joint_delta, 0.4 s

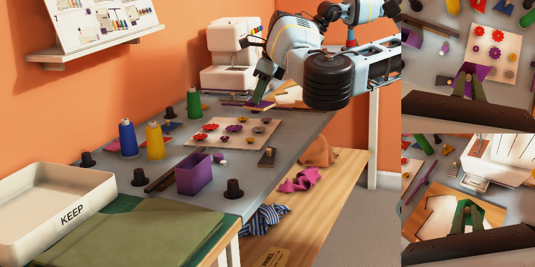R joints 102 68 -73 108 -100 54 7, 584 -303 124, 53 35 -77, 56 -83 0, 14. L joints 107 60 -68 123 -111 92 63, 509 283 154, 41 3 -91, 7 -100 0, 14. Torso joints 376. Base. Camera 14 1495 551, 46 -82 -35, -88 -46 -10

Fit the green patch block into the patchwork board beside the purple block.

R500499500498500500499486 L500499500498500500499486 B498430516
